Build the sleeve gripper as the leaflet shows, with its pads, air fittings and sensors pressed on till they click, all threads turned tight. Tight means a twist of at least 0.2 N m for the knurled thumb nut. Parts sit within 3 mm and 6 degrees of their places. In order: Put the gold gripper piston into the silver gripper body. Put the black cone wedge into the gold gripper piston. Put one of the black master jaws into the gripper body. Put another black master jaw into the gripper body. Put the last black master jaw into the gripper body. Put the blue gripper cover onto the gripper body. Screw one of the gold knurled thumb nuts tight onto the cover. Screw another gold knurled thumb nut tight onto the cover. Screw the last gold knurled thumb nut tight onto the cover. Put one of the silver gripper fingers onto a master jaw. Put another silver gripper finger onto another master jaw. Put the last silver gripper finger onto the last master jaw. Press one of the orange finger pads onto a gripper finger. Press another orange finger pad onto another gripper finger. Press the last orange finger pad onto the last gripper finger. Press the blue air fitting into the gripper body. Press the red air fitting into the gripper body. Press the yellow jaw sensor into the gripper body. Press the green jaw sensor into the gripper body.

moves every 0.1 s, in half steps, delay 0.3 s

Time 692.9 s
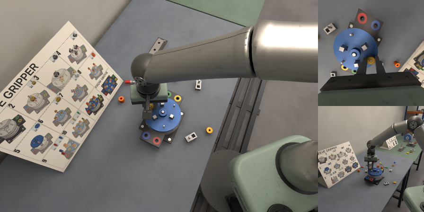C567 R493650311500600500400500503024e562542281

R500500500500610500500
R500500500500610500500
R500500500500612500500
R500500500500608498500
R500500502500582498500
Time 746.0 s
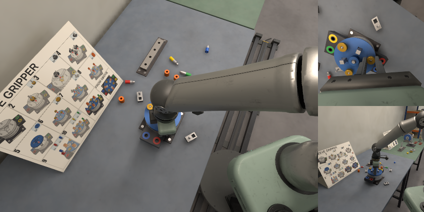C567 R505649293500600500500500400024e570534267

R502500500500614500500
R502500500500614500500e489508465
R502500500500614500500
R502500500500614500500
R502500500500612500500
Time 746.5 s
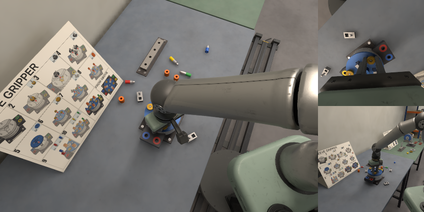C567 R505649293500600500411500455024e568535259

R500500500500614500500
R500500500500614500500e484516458
R500500500500614500500
R500500500500614500500
R500500500500612500500
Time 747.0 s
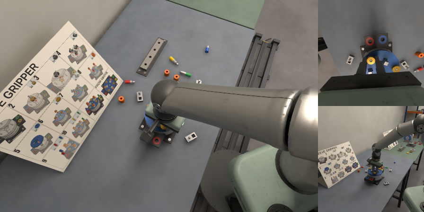C567 R505649293500600500419500559024e565538250

R500500500500614500500
R500500500500614500500e480530455
R500500500500606500500
R500500500500564500500
R500500500500522500500
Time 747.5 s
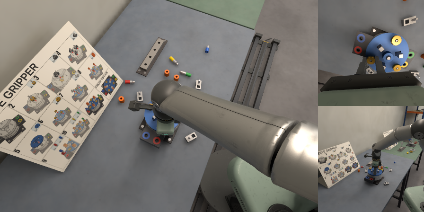C567 R505650293500600500515500599024e560543239

hold
hold
R500500500500500500510
R500500500500500500507
hold
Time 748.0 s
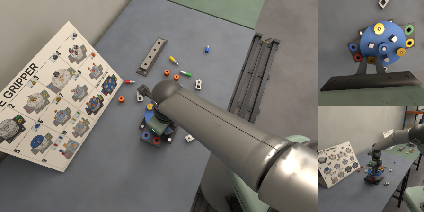C567 R505650293500600500562500579024e558547233

hold
R500500500500492500500
R500500500500450498500
R500500500500408498500
R500500500500390500500
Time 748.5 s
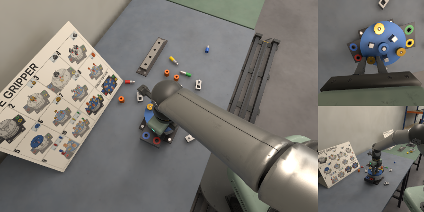C567 R505650292500600500561500579031e558547233

R502500500500386500500e516476540
R500500500500386500500
R500500500500386500500
R500498502500386500500
R500498500498388500500
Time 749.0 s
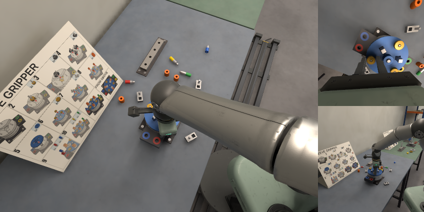C567 R505650293500600501475500597031e561542241

R500500500498388500500e512488533
R502500500500388500500
R500500500500386500500
R500500502500386500500
R500500500500386500500
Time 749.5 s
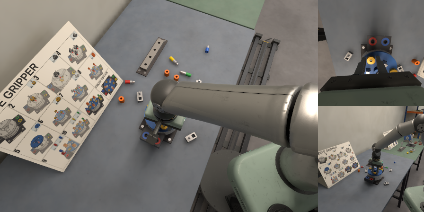C567 R505650293500600500403500523031e566537252

R500500498500386500500e507494524
R500500500500388500500
R500500500500388500500
R500500502500386500500
R500500500500386500500
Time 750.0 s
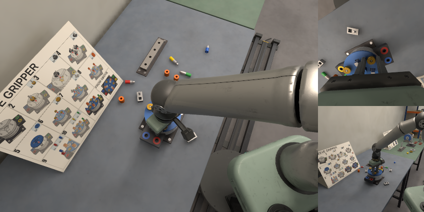C567 R505650293500600500436500423031e569535261

R500500500500386500500
R500500500500388498500e504500519
R500500500500388498500
R500500498500386500500
R500500500500386500500
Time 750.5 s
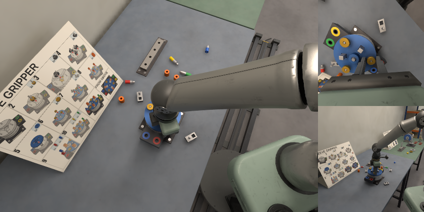C567 R505650293500600500539500408031e571534269

R500500500500388500500
R500500500500388500500e506500522
R500500500500386500500
R500500500500386500500
R500500502498386500500
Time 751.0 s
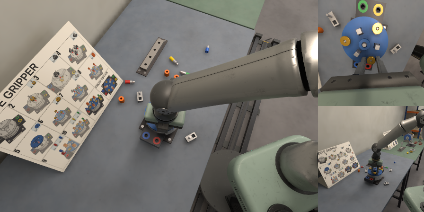C567 R505650293500600501600500492031e573534276

R500500500500386500500
R500500500500396500500e506504520
R500500498500436500500
R500500500500478500500
hold
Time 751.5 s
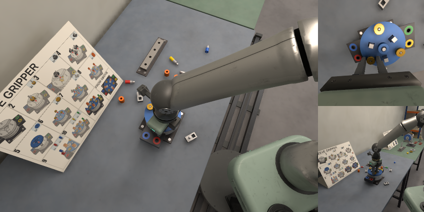C567 R505649293500600501553500585031e575534283

hold
R500500500500500500469
hold
R500500500
hold
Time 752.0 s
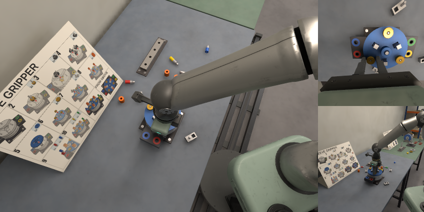C567 R505649293500600501537500593031e575535284

R500500500500510500500
R500500500500550500500
R500500500500592500500
R500500500500610500500
R500500502500612500500
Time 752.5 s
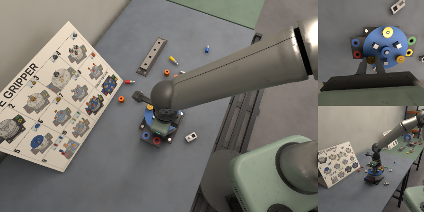C567 R505649293500600500544500590024e575535284

R500500502500614500500e492496470
R500500502500614500500
R500500502502614500500
R500500502502614500500
R502500502500614500500
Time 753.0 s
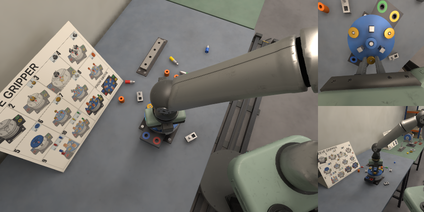C567 R505650292500600500600500506024e573534278

R502500502500614500500
R502500502500614500500e492502470
R502500502500614500500
R502500500500614498500
R502500500500612498500
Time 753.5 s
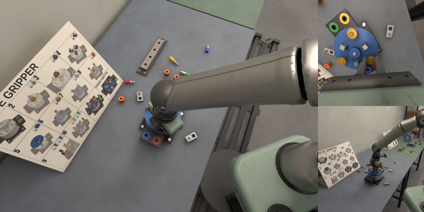C567 R505650293500600500551500414024e572534271

R502500500500612500500
R502500500500614500500e490504467
R502500500500614500500
R502500500500614498500
R502500500500614500500
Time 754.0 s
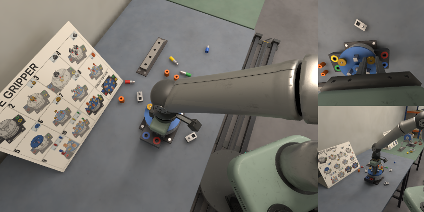C567 R505650293500600500447500415024e569534264

R502500500500612500500
R502500500500612500500e487512465
R502500500500614500500
R500500500500614500500
R500500500500614500500
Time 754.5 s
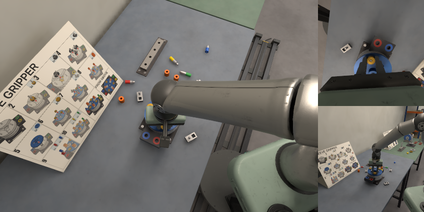C567 R505650293500600500400500508024e567536256

R500500500500614500500
R500500500500614500500e482522456
R500500500500614498500
R500500500500614498500
R500500500500612500500
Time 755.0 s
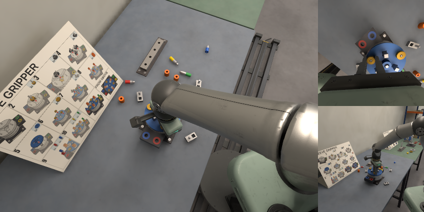C567 R505650293499600500462500592024e563539246

R500500500500604500500
R500500500500564500500
R500500500500522500500
hold
hold
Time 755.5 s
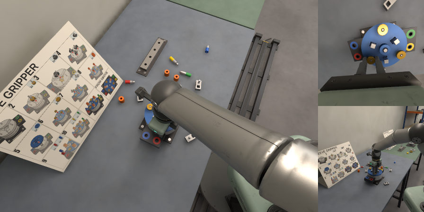C567 R505650293500600500558500581024e558546234

R500500500500500500510
R500500500500500500508
hold
hold
R500500500500492500500
R500500500500452500500
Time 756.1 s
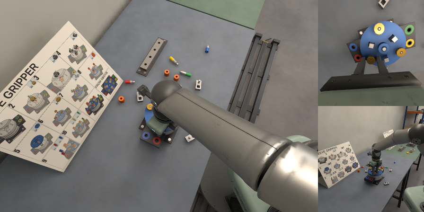C567 R505650293500600500562500579034e558547233

R500500500500408500500e513480529
R500500500500390500500
R500500500500388500500
R500500502500386500500
R500500502500386500500
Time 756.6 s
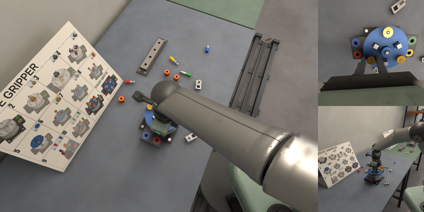C567 R505650293500600500529500596032e559545237

R500498500500388500500
R502498498500388500500e514484533
R502500500500386500500
R500500500500386500500
R500500500498388500500
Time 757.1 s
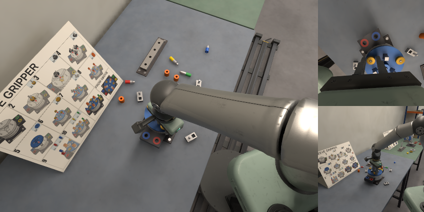C567 R505650293500600500429500570032e564539248

R500500500498388500500e509494528
R500500500500386500500
R500500500500386500500
R500500502500388500500
R498500500500388500500
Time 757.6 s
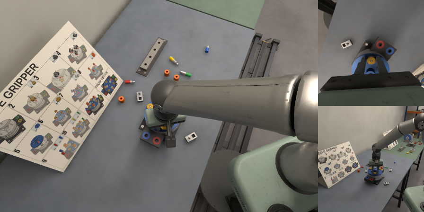C567 R505650293500600500405500469032e567536258

R500500498500388500500
R500500500500386500500
R500500502500386500500e504498521
R500500500500388500500
R500500498500388500500
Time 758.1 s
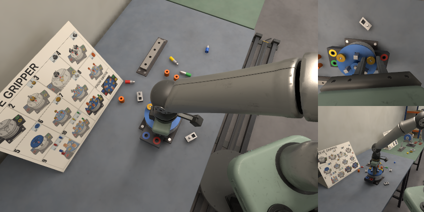C567 R505650293500600500484500401032e570534266

R500500500500386500500
R500500500500386500500
R500500500500388500500
R500500500500388500500e506502520
R500500500500386500500
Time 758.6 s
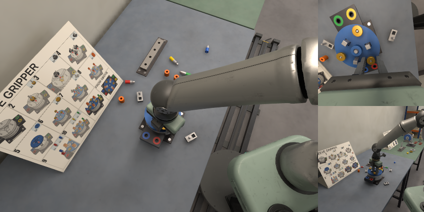C567 R505650293500600500580500440032e572534273

R500500500500386500500
R502500500500388500500
R500500500500388500500
R500500500500394500500
R500500500500436500500e502502511
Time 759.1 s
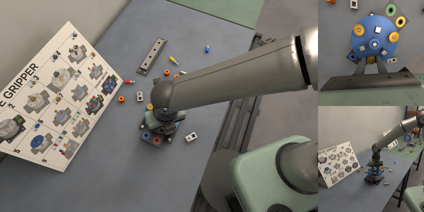C567 R505650293500600500590500544032e574534280

R500500500500478500500
hold
hold
R500500500500502500469
hold
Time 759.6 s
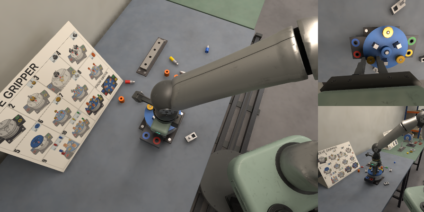C567 R505650292500600501538500593032e575535284

hold
hold
R500500500500508500500
R500502500500548500500
R500502500500590500500
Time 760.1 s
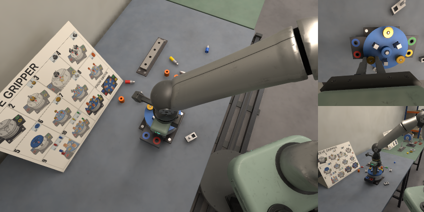C567 R505650293500600501538499592024e575535284

R500502500500606500500
R500500500500610500500
R500500502500612500500e492498470
R500500502500610500500
R500500502500610500500
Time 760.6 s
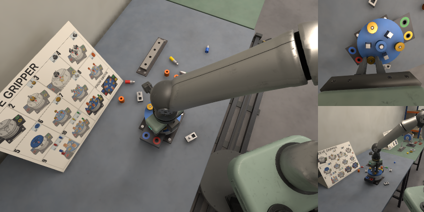C567 R505650292500600500582500557024e574534281

R500500502500612500500
R502500502502610500500
R502500502502610500500
R502500502500612500500e490500469
R502500502500612500500
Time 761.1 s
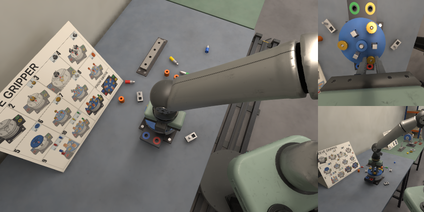C567 R505650292500600500590500456024e572534274

R502500500500610498500
R502500500500610498500
R502500500500610498500
R502500500500612500500
R502500500500612500500e490506467
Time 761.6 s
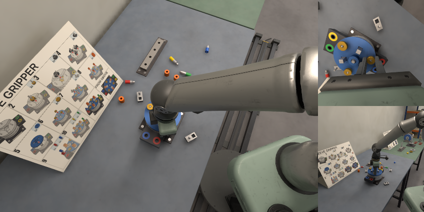C567 R505650293500600500505500400024e570534267

R502500500500610500500
R502500500500610500500
R502500500500610500500
R502500500500610500500
R502500500500610500500
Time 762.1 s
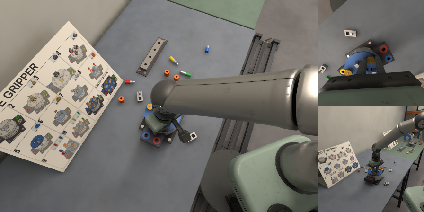C567 R505650293500600500415500448024e568535259

R500500500500612500500e485514462
R500500500500612500500
R500500500500610500500
R500500500500610500500
R500500500500610500500e482522458
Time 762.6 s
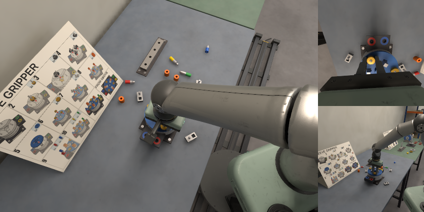C567 R505650293500600500413500550024e565538251

R500500500500610500500
R500500500500612500500
R500500500500606500500
R500502500500580500500
R500502500500550500500
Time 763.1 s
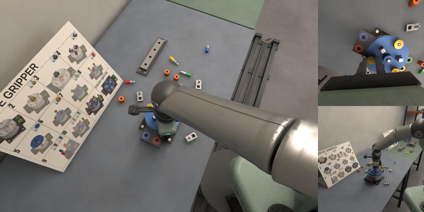C567 R505650293500600500501500600024e561543240

R500502500500524498500
R500502500500508498500
hold
hold
R500502500500502500510
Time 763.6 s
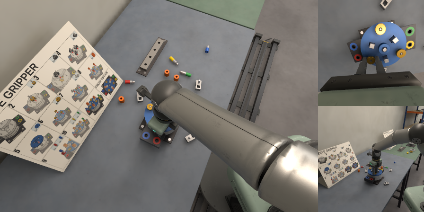C567 R505650293500600500559500580024e558547234

R500502500500502500507
hold
hold
hold
hold
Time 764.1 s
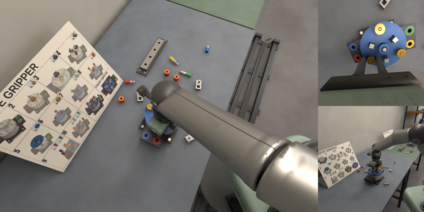C567 R505650293500600500561500580031e558547234

R500480500
R500462502500494500500
R494462509500462500500e516484513
R486470520500430500503e508484532
R482480527500414500500e503484544
R482488527500410500500e499488547
R480496527500410500500e495492546
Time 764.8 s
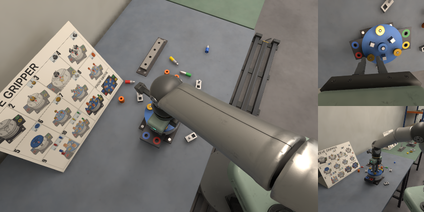C567 R504644293500600500550500587031e560545235

R480498529500410500500e493494545
R482498529500410500500e493498544
R482500527500408500500e494500542
R480504527500408500500e492502541
R480508529500410500500e489504543
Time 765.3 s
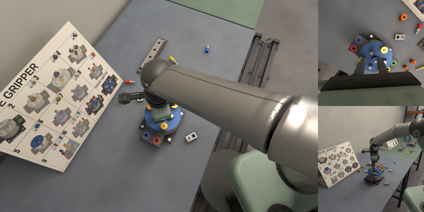C567 R499641301500600500468500595034e560542247

R482514527500412500500e488508540
R485522524498418500500e486512538
R491534515500448500500
R497540505500480500500
R498526500
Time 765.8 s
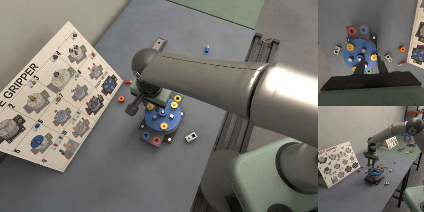C567 R494643309500600500407500536034e557543259

R500510500
R502500500500500502500
hold
R500500500
hold
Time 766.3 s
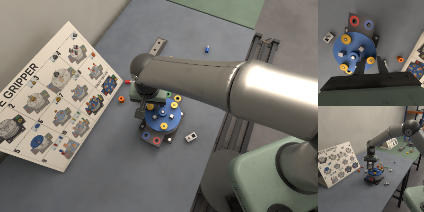C567 R493650311501600500401501513034e554546262

hold
R500500500500500500466
hold
hold
hold
R500500500500520500500
